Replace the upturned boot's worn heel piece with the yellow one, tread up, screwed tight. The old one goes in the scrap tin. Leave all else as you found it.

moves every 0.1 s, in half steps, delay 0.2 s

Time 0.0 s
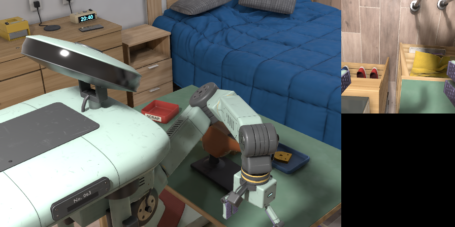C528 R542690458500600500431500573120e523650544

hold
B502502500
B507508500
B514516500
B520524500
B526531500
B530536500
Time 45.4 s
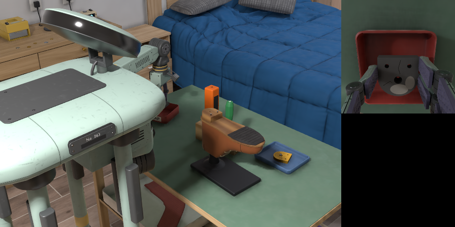C528 R482720689499600499450499414054e431671616

hold
R502514499
R503528497
R503538497
R502538499
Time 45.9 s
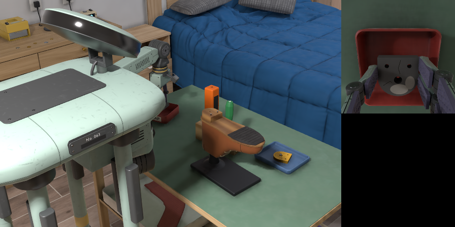C528 R483723689499600500450500414054e430673616

R500538500
R500530500500498500510
R500518500
R500506500500500500500
hold
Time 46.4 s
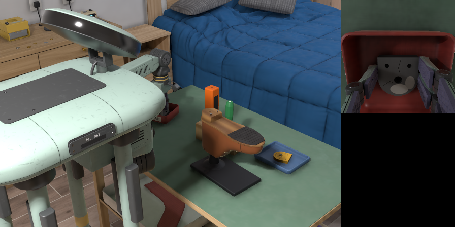C528 R483731689499600500450499413060e429677616

R500496500
R500472500
R503444500
R513422497
R529416495500500500503
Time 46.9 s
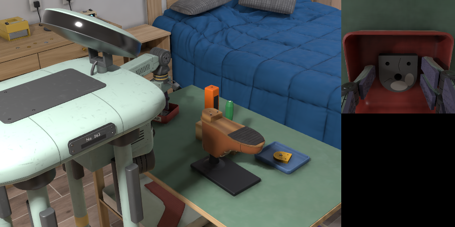C528 R483726689499600500450500413064e430674616

R554420490500500500503
R575432485
R593446478
R601458472
R606472466
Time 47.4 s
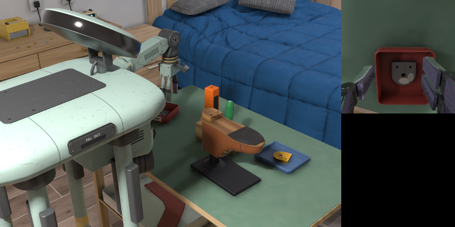C528 R498707685499600500450500413067e441664618

R605480461
R607486454
R606492450
R601498447
R600500442499498498500
